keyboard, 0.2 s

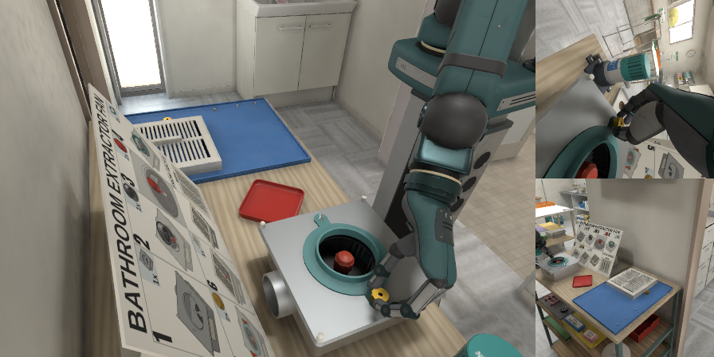R 173 395 249, -50 86 -9, 19 1 -98, 15, tips 14 31 124, 21 62 126, 4 61 124. Base. Camera 496, 3 64 77, 100 -5 0

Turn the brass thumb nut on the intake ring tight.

> a2 f1 k2 e17 l15 x15 thumb 1 1 -1 index 0 -1 -1
